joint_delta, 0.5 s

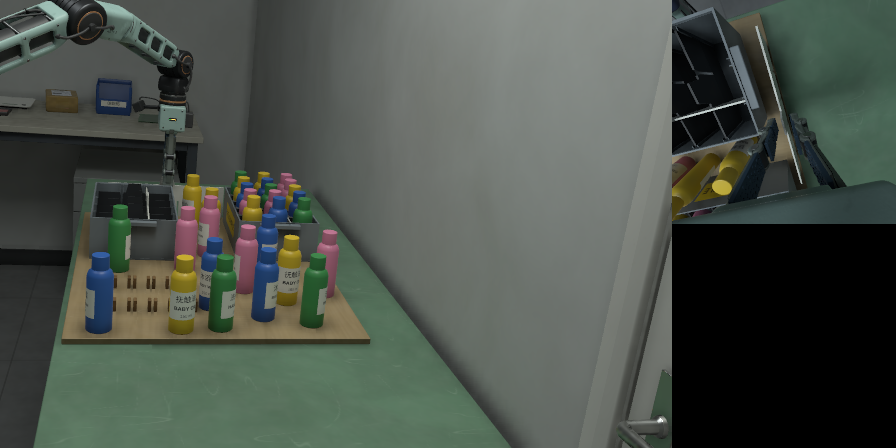R joints -34 61 23 55 -21 68 53, 503 460 114, -1 1 -100, -2 100 1, 24. Torso joints 406. Base. Camera 425 -1547 609, 24 93 -28, 97 -22 11

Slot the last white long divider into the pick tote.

R500500500501500499500477 B500500500
